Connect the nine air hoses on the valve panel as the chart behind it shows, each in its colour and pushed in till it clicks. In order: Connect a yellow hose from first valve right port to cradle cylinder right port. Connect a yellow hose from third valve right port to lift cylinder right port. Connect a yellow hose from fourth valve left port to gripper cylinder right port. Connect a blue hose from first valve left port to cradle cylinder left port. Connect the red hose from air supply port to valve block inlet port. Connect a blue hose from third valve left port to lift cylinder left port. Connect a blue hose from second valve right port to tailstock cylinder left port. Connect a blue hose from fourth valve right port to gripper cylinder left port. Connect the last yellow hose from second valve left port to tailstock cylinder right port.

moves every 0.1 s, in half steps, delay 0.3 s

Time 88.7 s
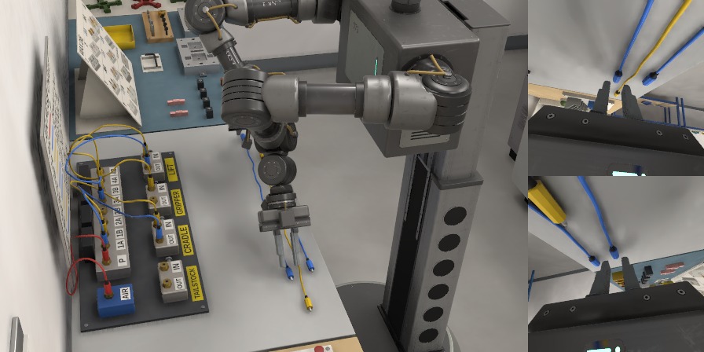C536 R487775681488578562402500480021e464673658 L515774540513576436598500520022e491672553

R500508500 L500508500
R500502500
hold
hold
R500500500500500500479 L501500502500500500479
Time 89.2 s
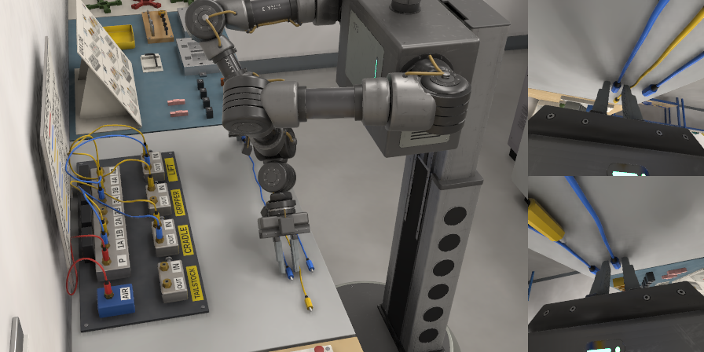C536 R487779681488578562402500480021e464679659 L515779540513575435598500520022e491677554

hold
L500500500
hold
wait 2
R496476493 L497480504
R489450483498500501500 L491460505503500501500
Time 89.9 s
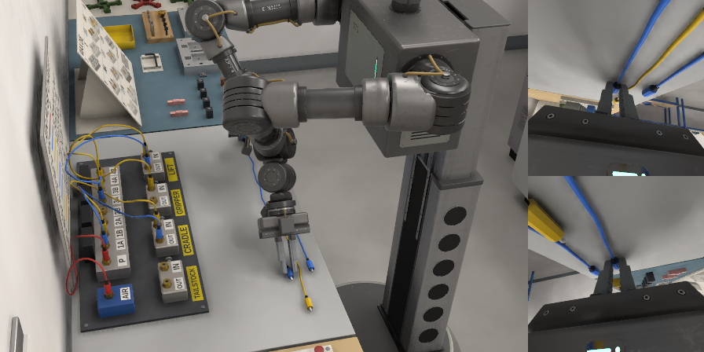C536 R487779681488578562402500480013e464679659 L515779540513575435598500520013e491677554

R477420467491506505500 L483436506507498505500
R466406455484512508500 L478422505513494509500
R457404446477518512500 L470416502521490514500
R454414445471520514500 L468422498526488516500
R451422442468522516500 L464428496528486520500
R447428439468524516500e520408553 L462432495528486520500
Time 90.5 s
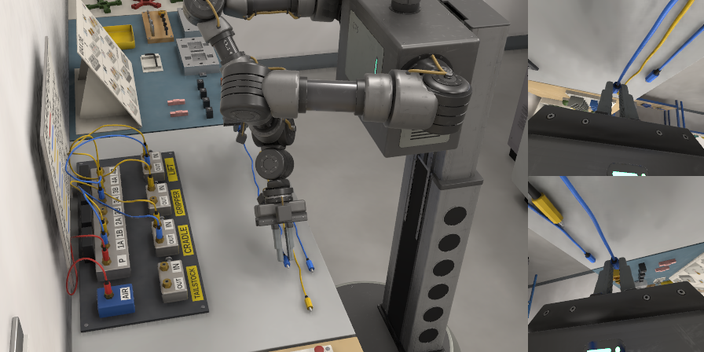C536 R482763674487582557401495485013e464658663 L512766541511580441597503522013e491660547

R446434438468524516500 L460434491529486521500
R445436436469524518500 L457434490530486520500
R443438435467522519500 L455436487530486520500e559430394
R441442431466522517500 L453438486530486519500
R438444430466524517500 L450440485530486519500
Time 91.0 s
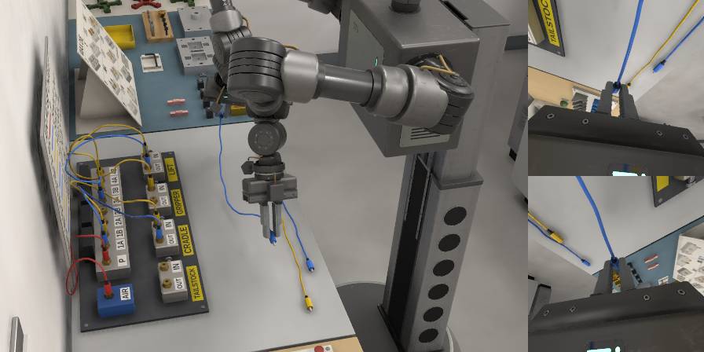C536 R469745660485592537402481507013e468637676 L503749540503592462593512535014e499639523

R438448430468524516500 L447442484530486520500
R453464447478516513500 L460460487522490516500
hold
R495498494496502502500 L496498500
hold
